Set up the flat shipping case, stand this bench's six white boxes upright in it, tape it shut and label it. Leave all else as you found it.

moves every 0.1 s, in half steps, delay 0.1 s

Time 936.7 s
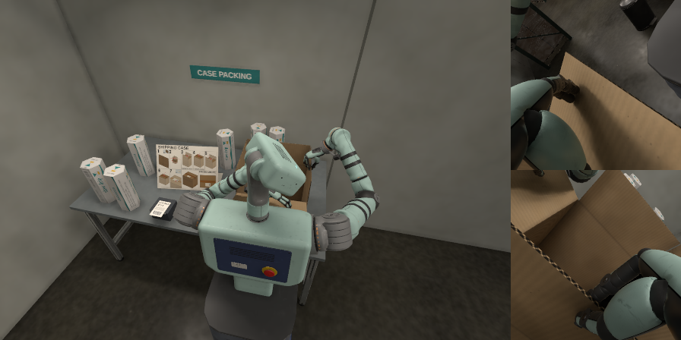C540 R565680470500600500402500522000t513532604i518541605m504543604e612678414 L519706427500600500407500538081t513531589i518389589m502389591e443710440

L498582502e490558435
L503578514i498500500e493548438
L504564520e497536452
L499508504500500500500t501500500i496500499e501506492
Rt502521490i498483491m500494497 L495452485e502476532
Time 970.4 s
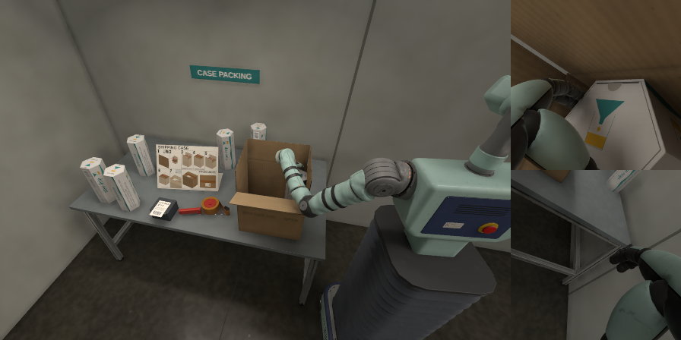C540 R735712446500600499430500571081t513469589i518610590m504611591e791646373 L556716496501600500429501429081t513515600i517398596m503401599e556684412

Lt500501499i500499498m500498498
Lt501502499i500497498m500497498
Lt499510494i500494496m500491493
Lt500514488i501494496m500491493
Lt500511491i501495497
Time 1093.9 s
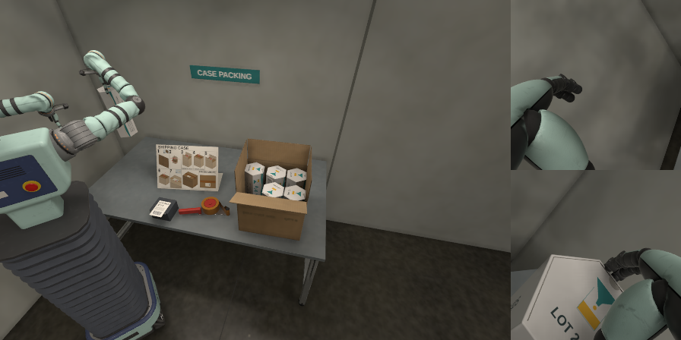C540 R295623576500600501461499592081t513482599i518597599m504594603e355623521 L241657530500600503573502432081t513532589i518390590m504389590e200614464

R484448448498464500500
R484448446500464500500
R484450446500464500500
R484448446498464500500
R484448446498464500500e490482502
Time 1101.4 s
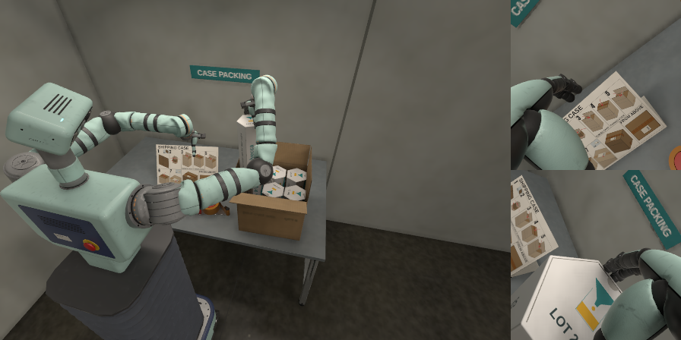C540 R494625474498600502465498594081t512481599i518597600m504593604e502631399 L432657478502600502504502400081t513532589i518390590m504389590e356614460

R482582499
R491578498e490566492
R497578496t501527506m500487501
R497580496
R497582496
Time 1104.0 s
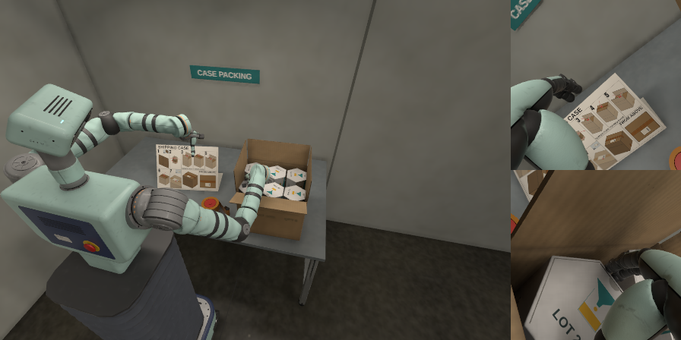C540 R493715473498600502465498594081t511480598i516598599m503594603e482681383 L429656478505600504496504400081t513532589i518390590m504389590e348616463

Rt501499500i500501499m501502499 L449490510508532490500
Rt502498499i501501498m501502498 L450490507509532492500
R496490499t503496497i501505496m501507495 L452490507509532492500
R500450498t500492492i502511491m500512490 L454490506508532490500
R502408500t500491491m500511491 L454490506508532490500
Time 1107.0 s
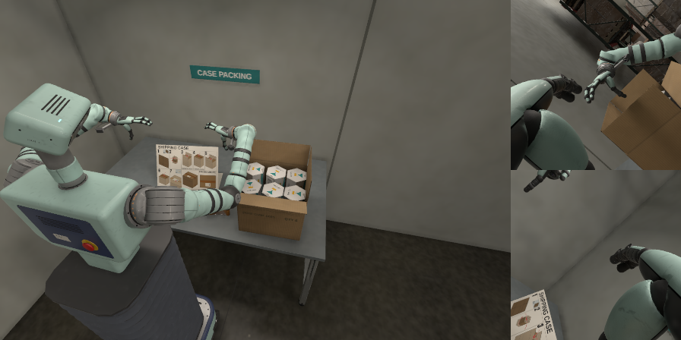C540 R452655494453582533433443546081t513469589i518610589m503611591e474668410 L368645492557582495419558506081t513532589i518390590m504389590e275642448

hold
R502498498 L502498498
R504498499 L506498497
hold
hold
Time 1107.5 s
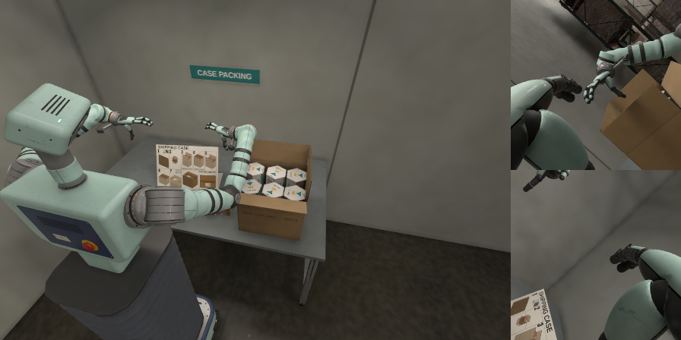C540 R453656494453582533433443547081t513469589i518610589m503611591e474668410 L369646493557582495418557506081t513532589i518390590m504389590e276642448

hold
hold
B500498500
B501492500
B503483501
B505474502
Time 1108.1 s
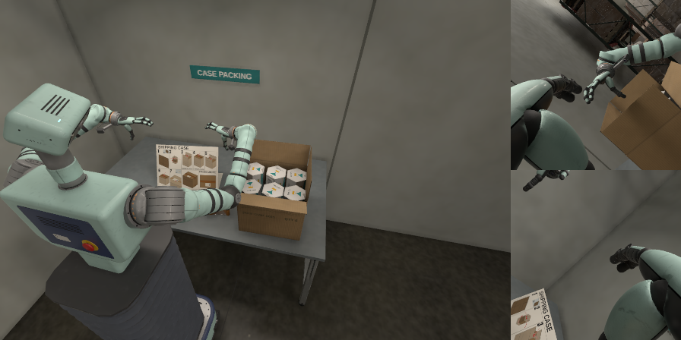C540 R454655494453582533432443547081t513469589i518610589m503611591e478668410 L369646492558582495419558506081t513532589i518390590m504389590e280642448

B507466502
B508458502
B509451503
B510446504
B511441504
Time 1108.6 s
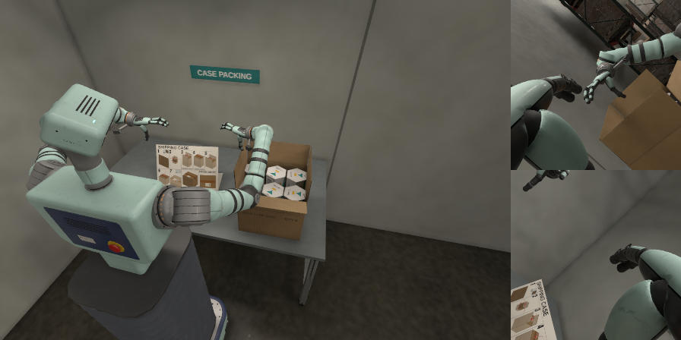C540 R477656493453582532432443546081t513469589i518610589m503611591e502668409 L393646491557582496418557505081t513532589i518390590m504389590e303642445

B511437504
B512435504
B512433504
B512433504
B512434504
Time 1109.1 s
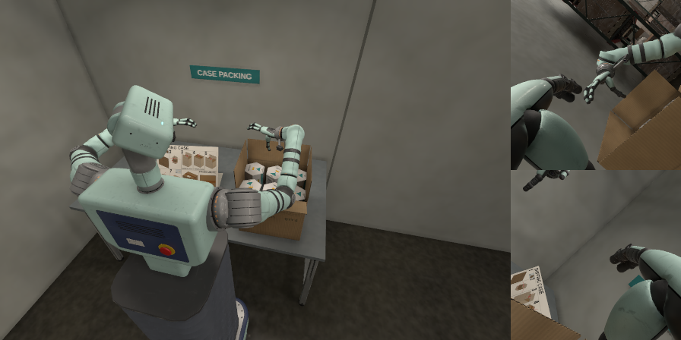C540 R511656492452582532431443545081t513469589i518610589m503611591e538668409 L426646488557582497418558504081t513532589i518390590m504389590e339642441

B512436504
R497496496 B512439503
B511444503
B509449503
B508456503
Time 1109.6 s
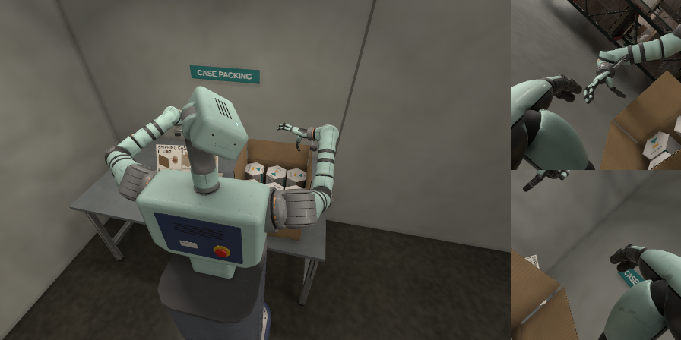C540 R544656492451582531431442544081t513469589i518610589m503611591e570668408 L460646487557582498418557503081t513532589i518390590m504389590e371642439

B507463502
B505471502
B504479502
B502488501
hold
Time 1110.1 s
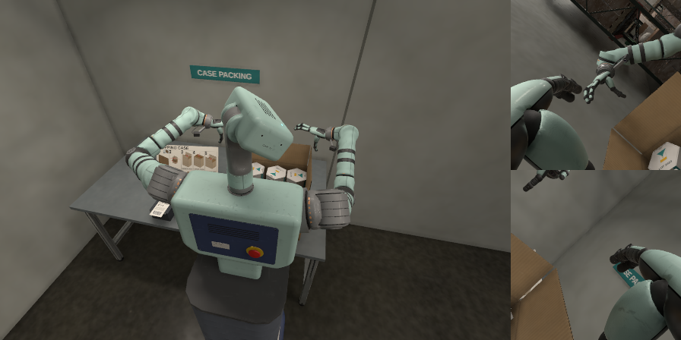C540 R560656492451582531431442543081t513469589i518610589m503611591e585668409 L476645486557582498418557502081t513532589i518390590m504389590e385642437

hold
hold
hold
hold
hold
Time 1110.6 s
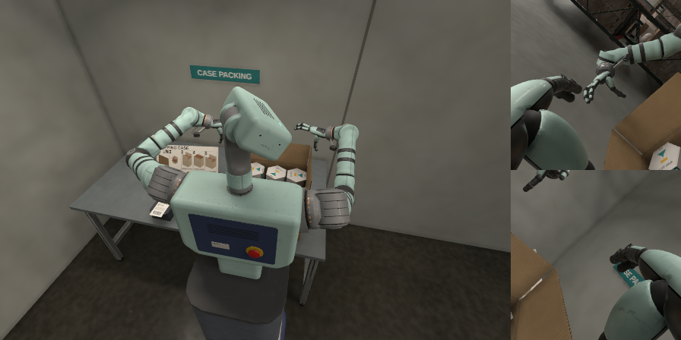C540 R559655492452582531430443543081t513469589i518610589m503611591e585668409 L475646486558582498418558502081t513532589i518390590m504389590e385642437

hold
hold
hold
hold
Le509514502
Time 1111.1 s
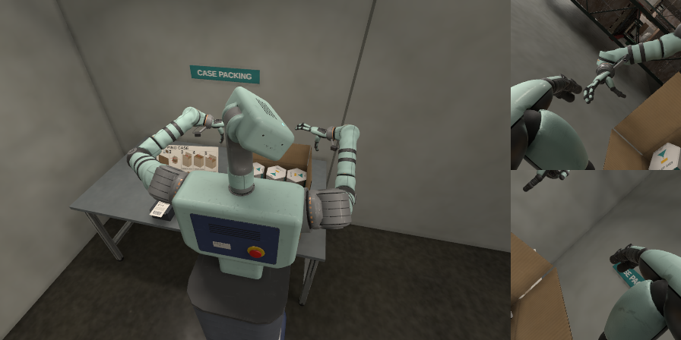C540 R560655492451582531431443543081t513469589i518610589m503611591e585668409 L476646486557582498418557502081t513532589i518390590m504389590e385642437

Le523542504
L504496497e537564503
Le550572505
Le558572504
Le566566504
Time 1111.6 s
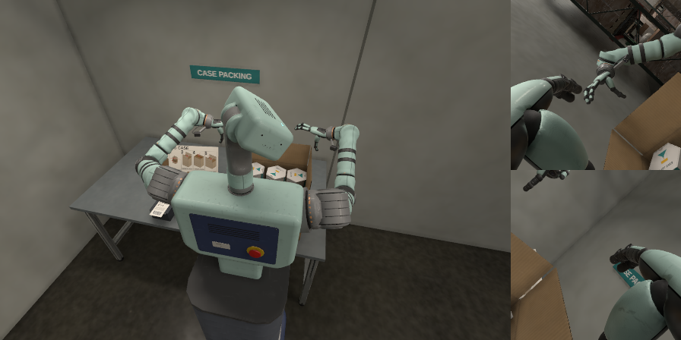C540 R560656492451582531431443543081t513469589i518610589m503611591e585668409 L476645486558582498418558502081t513532589i518390590m504389590e395658438

Le574558505
Le560540503
hold
hold
hold
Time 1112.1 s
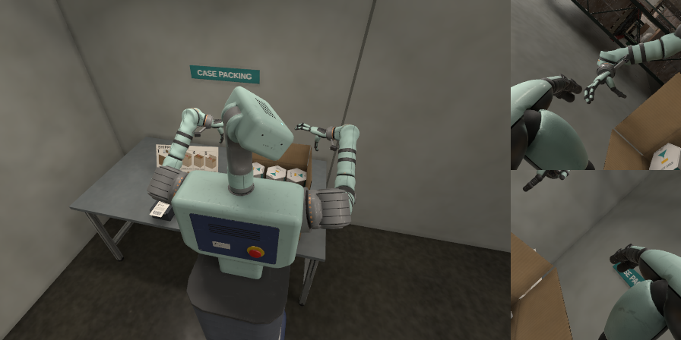C540 R560656492451582531431443543081t513469589i518610589m503611591e585668409 L476646486558582498418558502081t513532589i518390590m504389590e406667438

hold
R514496501 L514516499
R531496504 L531536502
R538496505 L539542503
R535496504 L537538501500498500500
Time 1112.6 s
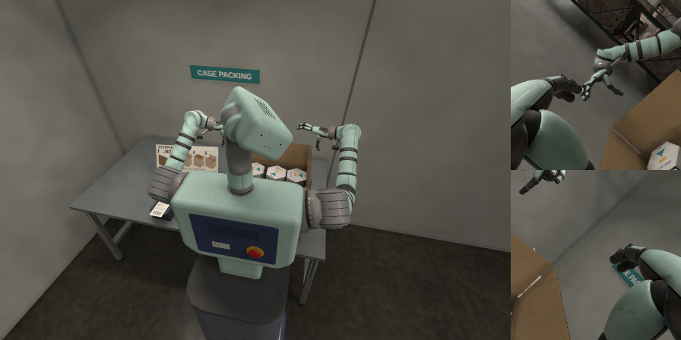C540 R564655493451582530431442543081t513469589i518610589m503611591e587665409 L480651486557582498418558502081t513532589i518390590m504389590e410670437

R522496500 L522522500
hold
hold
hold
R498496498
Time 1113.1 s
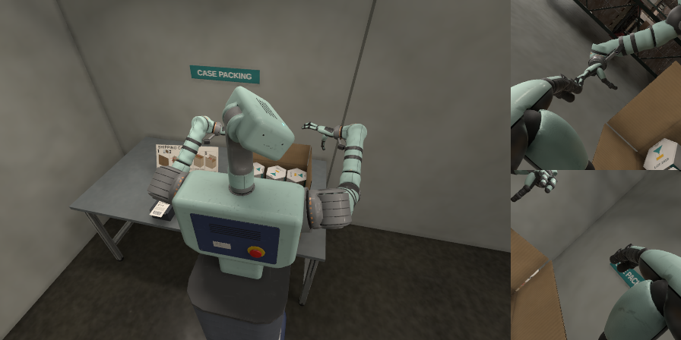C540 R568655493451582531431442543081t513469589i518610589m503611591e588664409 L484655487558582498418558502081t513532589i518390590m504389590e412672436

R500496500500498500500
R498520498500496500500 L501518496500506500500e511510496
R493558497500494500500 L501558494500514500500
R485582497500490500500 L502586491500520500500
R477586498500488500500 L504592489502522500500
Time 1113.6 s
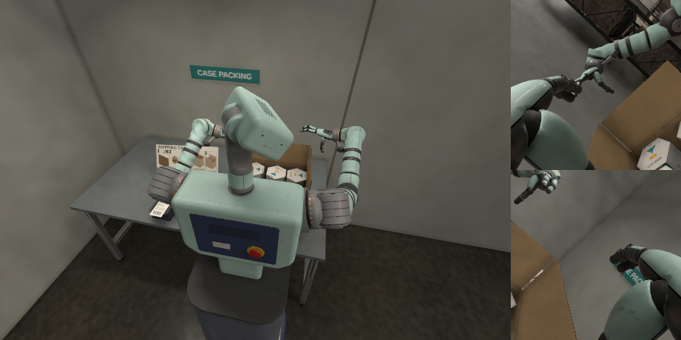C540 R567664493450582529429442541081t513469589i518610589m503611591e585667409 L484664486557582494419558507081t513532589i518390590m504389590e415676434

R465570500500492500500 L516570487502516500500
R448538506 L536532485500508502500
R434514508 L550506485
R428504509 L556494483e542506504
R429508511 L558496485500500502500t498500500
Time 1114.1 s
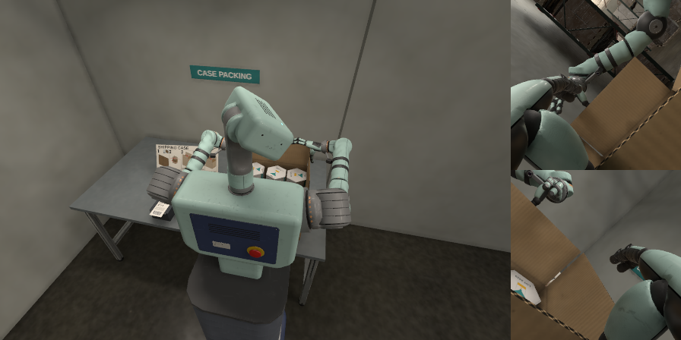C540 R554677495449582526427443537081t513469589i518610589m503611591e577672409 L493677483556582488420557516081t513532589i518390590m504389590e423679433

R431518511502498500500 L558502485501500504500t499500500
R435530510 L556512485501500508500
R439542509500500500500e482506501 L556522485504500511500
R447550508e498502498 L558532485506500519500t499499499
R461556507e494502499 L558542485505500526500
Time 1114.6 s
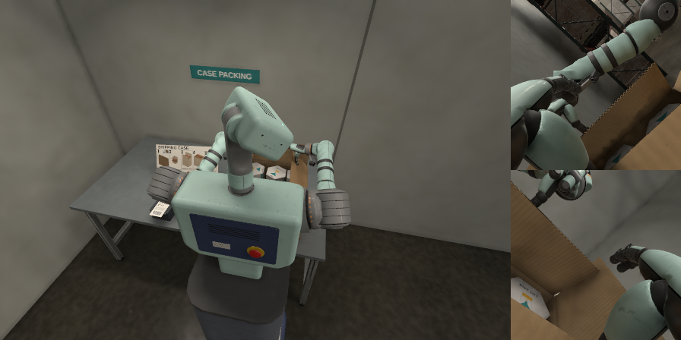C540 R536686498449582525426443536081t513468589i518610589m503611591e571674410 L508681480549586490415550517081t512532589i518390590m504389590e432679434

R472558505t501501500e484506501 L556554485506500531500
R482558501e480506502 L549562489508500533500t500499500e523484516
R488548500 L539570491509498535500t501499501e514478522
R492532499t500501501 L529578493509498535500t502499501e517478517
R498514500500502502500 L523582492508500533500t503499501e523482514
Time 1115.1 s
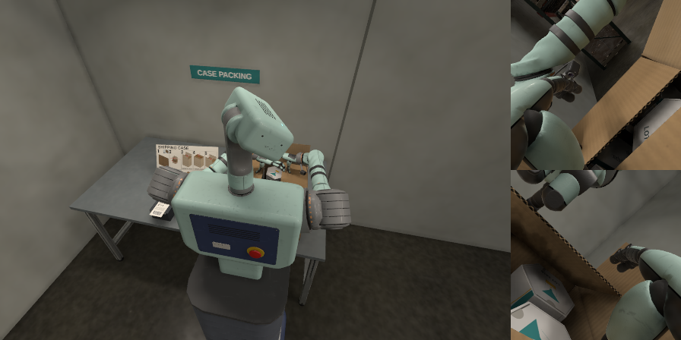C540 R531701500449582525426443536081t513469588i518610589m503611591e567675411 L521699477520598495404520519081t512531588i518390590m504389590e439675438

R506494501500504502500t501501501 L515580493507500529500e525484512
R518468507502510500500 L507560497504500522500e521490506
R535436514502520500500t500501501 L502528498e513496502
R544416520500526502500t499500500 Lt502499501
R543408525500530502500 L499504496500498500500t502499502m499501502
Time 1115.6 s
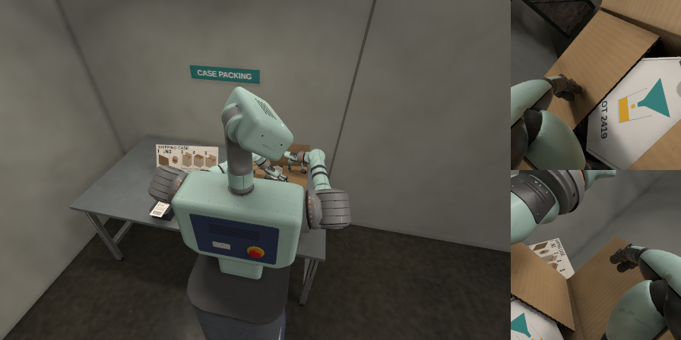C540 R536693503452582531431443544081t514469589i518610589m503611591e571675409 L523714477501600499402501521081t513531588i518390590m504388589e443672440

R536406530500532502500t499499500
R527404536502534502500 Lt502499502m499502502
R522406541502536500500 Lm499502502
R521414545500534500500
R522432555502532500500
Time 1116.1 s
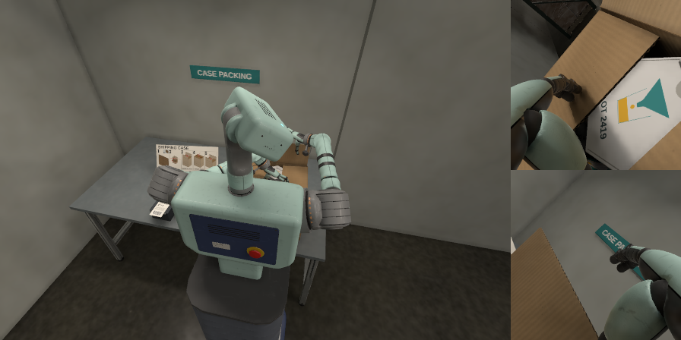C540 R545668513464582544448443564081t513469589i518610589m503611591e576668413 L523714477501600500402501520081t513531589i518390590m504389590e443672440

R527458570502532500500 Lt501499501m499502503
R531484580502528502500
R534504583502524502500
R525534560502520500500 Lm499503502
R510572521 Lm499503502
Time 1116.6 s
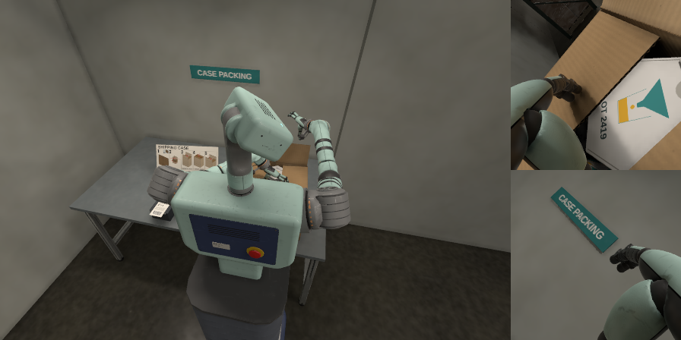C540 R553662534475581553467442574081t513469589i518610589m503611591e571655424 L523714477502600500402502520081t513531589i518390590m504388591e443672439

R500574480
R491544451500500498500
R486518435500496498500
R483512432500490500500e508556456
R482518436498484500500t499499499 Lt500499501
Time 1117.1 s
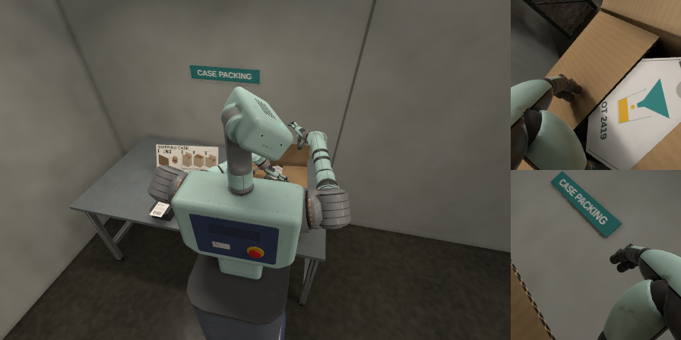C540 R552675525477581553467442574081t511470591i518610589m503611591e572670413 L523714476502600500402502520081t513531589i518390590m504389590e443672439

R480524439498480500500t502497497 Lm499503503
R478530439498476500500t504495496
R481534441498474500500t506494495
R482540446498472500500t506494495 Lm498504503
R483544450500470502500t506493494 Lm498504502
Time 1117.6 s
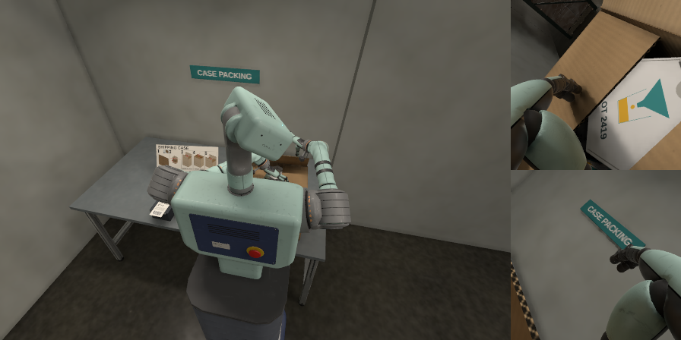C540 R546682509467582547452443566081t509472591i518610589m503611591e575678404 L523713477502600500402502520081t513531589i518390590m504389591e443672439

R483548454500468502500t506493494
R484550460498466500500t506493494
R488550466498466500500t506494495 Lt500500501
R488550470498466502500 Lm499504503
R492538477498474502500
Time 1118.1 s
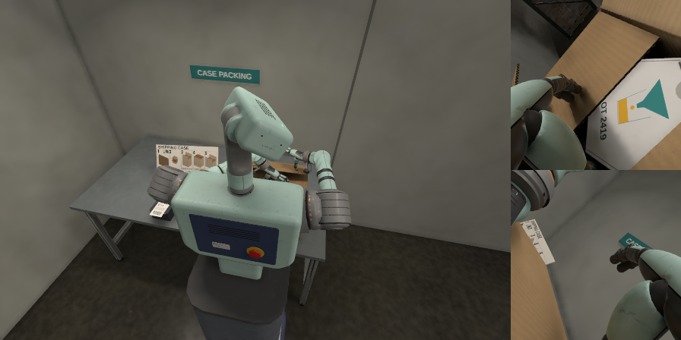C540 R541695498454582535434443548081t513469588i518610589m503611591e575679403 L523714476501600500402502520081t513531589i518390590m503389590e443672439

R496518489
Lt500499500
Rt504496497 Lm499504503
hold
Rt503496497e510496500
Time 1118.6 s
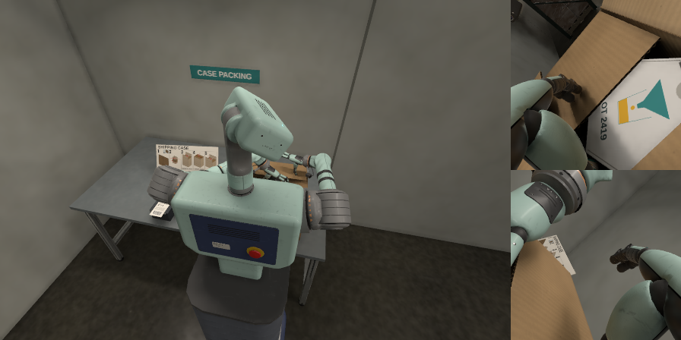C540 R540698496451582530430443543081t514468588i518610589m503611591e575679403 L523713476502600500402502520081t513531589i518390590m503389591e443672439

Re535482500
Re553470500
R502500498500500502500t502496498e554462504 Lm499505503
Re548460507
Re543456510
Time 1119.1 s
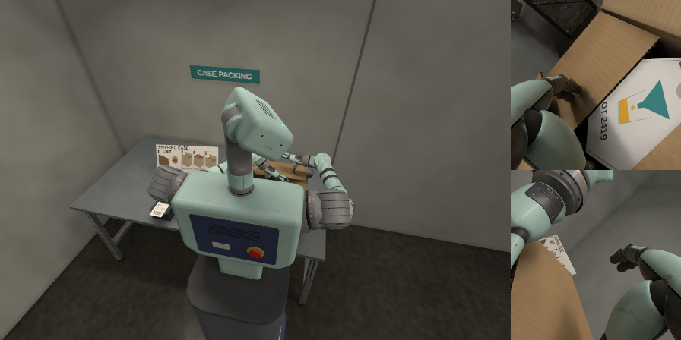C540 R540698496452582530430443543081t514468589i518610589m503611591e588670404 L523713476502600500402502520081t513531589i518390590m503389591e443672439

Rt504496497e537454511
Re529454515
Rt502497497e523454516
Re517460515
R502500500t500497497 Lm499504503
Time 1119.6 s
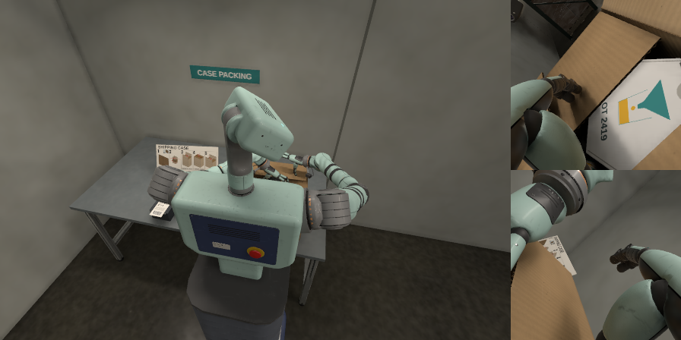C540 R540699496451582530430443543081t514468589i518610589m503611591e596658407 L523713476502600500402502520081t513531589i518390590m503390591e443672439

hold
Rt504497496
Rt500498496
Rt502498496
R498504498498496490500t498498497 L492492499500500498500
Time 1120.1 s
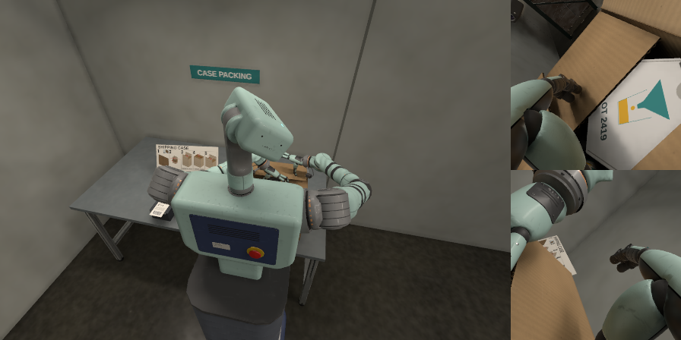C540 R540699496451582530430443543081t514468588i518610589m503611591e596657408 L523713476502600500402502520081t513531589i518390590m503389591e443673439

R493512497492488479500e488482523 L486474499498500490500
R493514495489484474500t499497497e481480528 L482460499497498484500
R491516496488482470500e475480529 L480456500495498483500t501500500m501500499
R489516494490482469500 L480454500495500483500m501497498
R491516494491484471500t500498498 L484454499497500482500t500501500
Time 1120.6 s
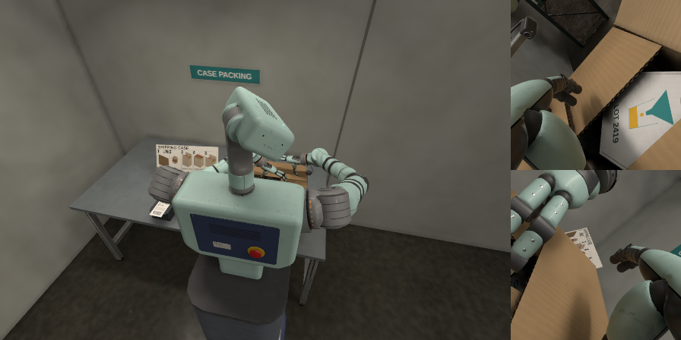C540 R539703495468593517414464537081t514469588i518610590m503611591e592651415 L520705476513599497403514520081t513531589i518390590m503393593e436674439

R493516493489484474500 L484454501497500482500m500497499
R493514495489484476500t499498498 L484456501495500483500
R493512495492486479500 L479460498494500481500m500499499
R493510495492488481500t498498499 L473462497494498479500
R495508495495490485500 L460468495490494478500
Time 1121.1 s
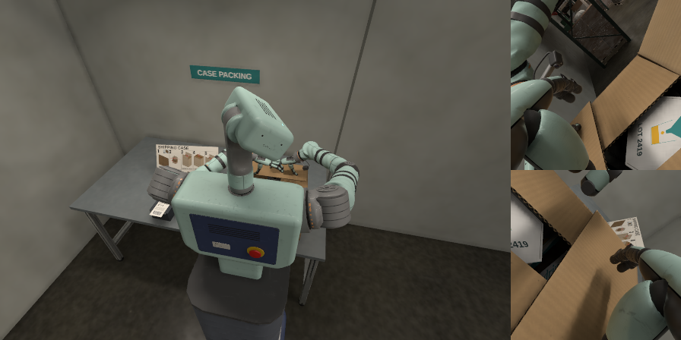C540 R537708494489599505404489526081t514468588i518610590m503611591e584646422 L516694476531595494407531518081t513531589i518390590m503389591e428675437

R493508495496492489500t498498499 L450474493487492476500
R495506497496494491500t496498499 L439478491485490474500
R495504497497494493500 L431482488483488473500
Rt495499499 L429486489483486473500
R497502496m500499500 L427488489482486471500e459532445
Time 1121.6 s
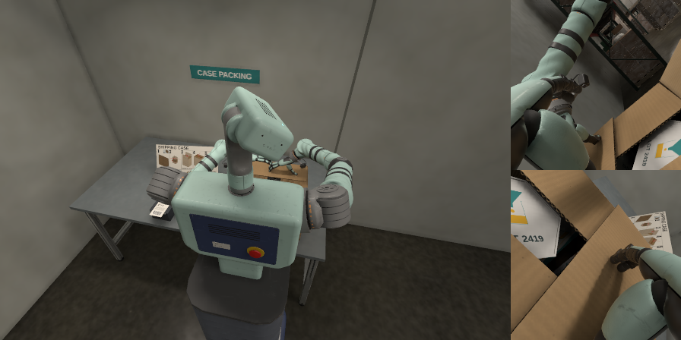C540 R537710493500600500402500521081t513468589i518610589m503612590e580645424 L501687474553583487416554504081t513531589i518390590m503389591e414682426

L426488487482486471500e465530441
R497500496t498499498m501499501 L428486487482486471500
Rt499498498m501498502 L432490484481486473500
L439496481481486473500
Rt501498499 L449502475479484473500
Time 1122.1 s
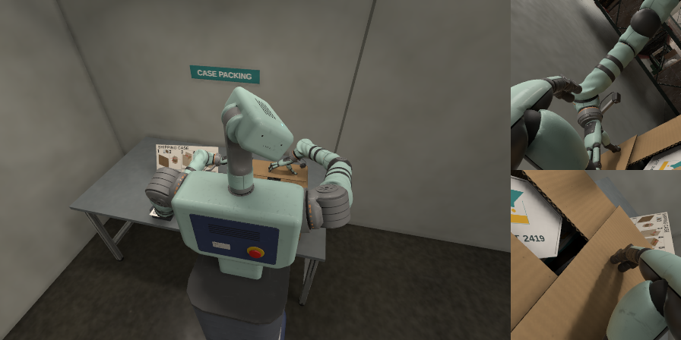C540 R537710493500600500402500521081t510469589i518610589m503611590e580645424 L482683471575564484434573482081t513531589i518390590m503389591e405689410

Rt502499499 L458506469477484476500
L467512463478484478500
L474518460478482480500
Rt501500500 L478522457476482480500
L479522455476484478500
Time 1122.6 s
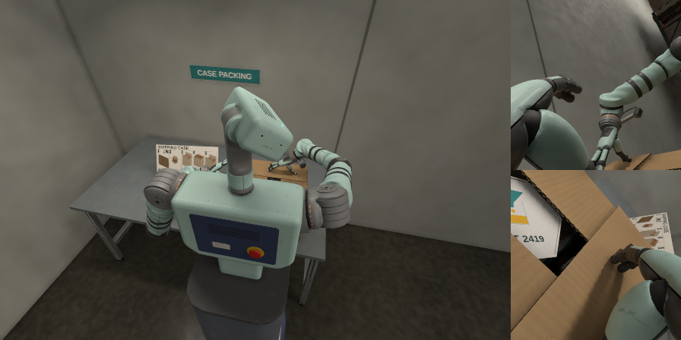C540 R537710493499600500402499520081t512469589i518610589m503611590e580645424 L472686462590542487457579456081t513531589i518390590m503389591e404695388

Rm502498502 L479520455476484478500
L480520457476482480500
L484520456476484480500
L492520457478486482500
L526512465485490486500
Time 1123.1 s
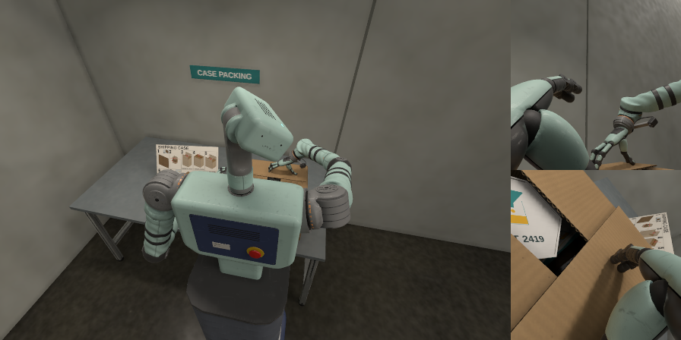C540 R537710493499600500402499521081t513469588i518610589m503611591e580645424 L467692451598521495481572433081t513531589i518390590m503389591e410697366

L568504473e530502474
L564498482e515502491
L527498493500500500500
L504498497
hold
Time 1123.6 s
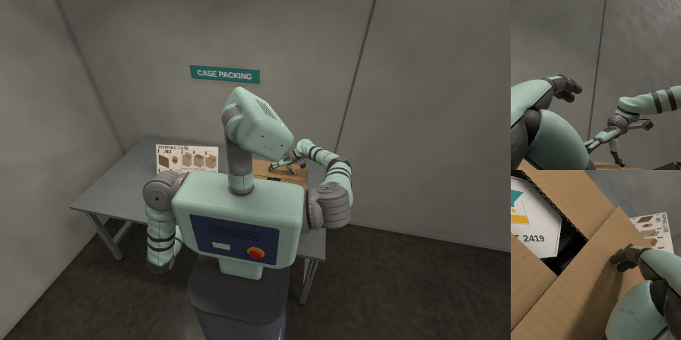C540 R537710493499600500402499521081t513469588i518610589m504612591e580645424 L478693446599517497486570429081t513531589i518390590m503389591e415697362

Rm502497501
hold
L506490501
L526470507
Rm501497502 L538448519e494504532
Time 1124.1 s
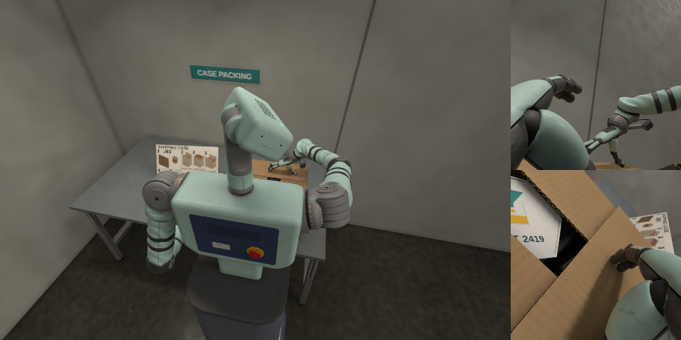C540 R536710493499600500402499521081t513469588i518610589m504611590e580645424 L479692446599517497486570430081t513532589i518390590m503389591e415698363

L532432539t498499500e480504557
L521424557502500502500e478502579
L521430571507500507500
L526444576515502514500t502500499
L531464569520504521500
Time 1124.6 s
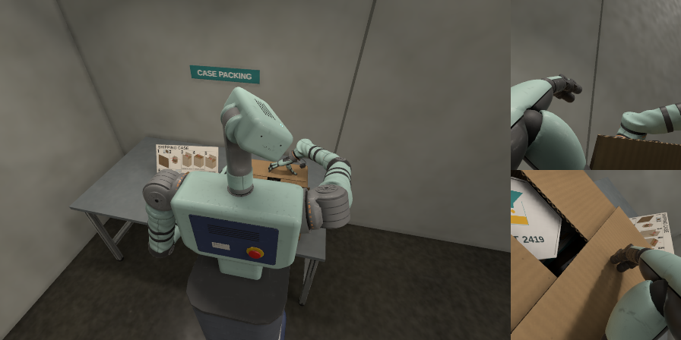C540 R536710493499600500402499521081t513469588i518610589m504611591e580645424 L486675461598521496482572433081t511531589i518390590m503389591e410697387

L533482557523506524500t502500499
Rm500497502 L533494545525506524500t501500500
L535502536525508526500t502500500
Rm500498502 L534512530525510526500
L532520529523510524500
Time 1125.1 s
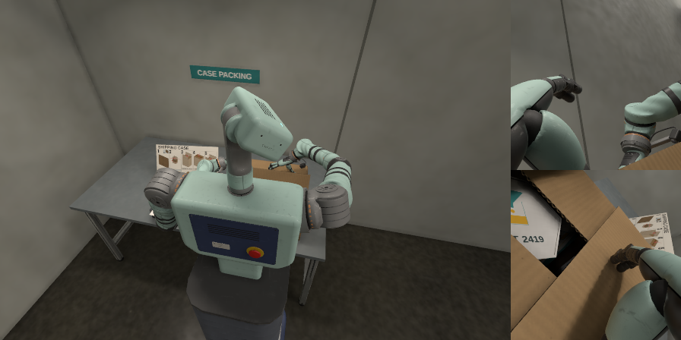C540 R536710493499600500402499520081t513469588i518610590m504611591e580645424 L495673475590543497461579452081t515531588i518390590m503389591e411692409

L529526525523512526500t500500501
Rm500497502 L528530521523514526500
L530536517521514525500t498499501
R500500498500500498500 L528540511521516525500t495499501
L526544507521516525500t494499501
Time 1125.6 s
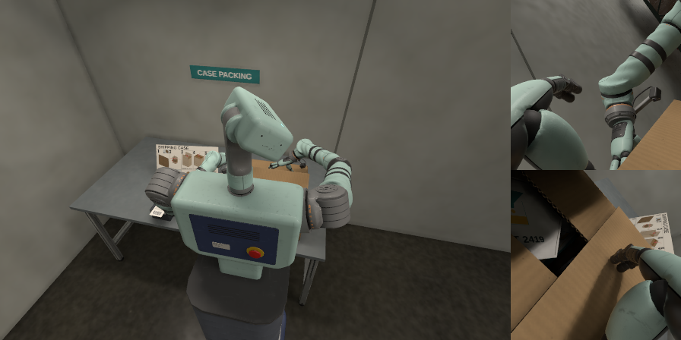C540 R536710493499600500402499520081t513469588i518610590m504611591e580645424 L502683482577564497438574475081t517532588i518390590m503389591e416687421

L525548503521518525500
R500500498500500500500 L524550498519518525500t494499501
R500492498500500502500 L519540492517520523500t494499501
R502472502501500508500 L512506479513526516500t494499501
R503450506503500516500 L504468467508528509500
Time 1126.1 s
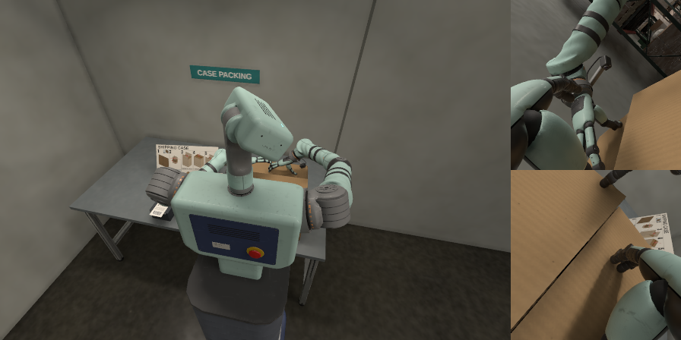C540 R536709493498600501402498520081t513469588i518610589m503610591e581644424 L508695481560580497420560500081t513531589i518390590m503389591e419682429

R506430511504502524500m500501500 L496438454505526503500
R508418519508506531500m500502499 L491420443502522500500
R511412526509508535500t500500501m500502498e505512493 L490418435
R517412527508512533500e503518493 L486424437498504498500t499500500
R528416521507520527500 L479428455498496502500
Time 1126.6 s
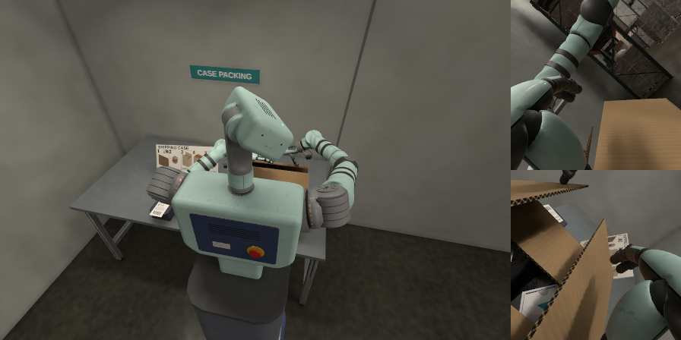C540 R538689499474596507407473524081t513469589i518610590m504610591e585644422 L506678467556583490419556516081t510531590i518390590m503389591e411677432

R539414513508526521500 L474432478499488506500
R553414502506530513500 L470436504498482513500t502500499
R562416495503534507500 L467440520499476516500t503500499e468450524
R563418490503536507500 L467442529501474516500
R555428490503532506500 L470448524501478514500
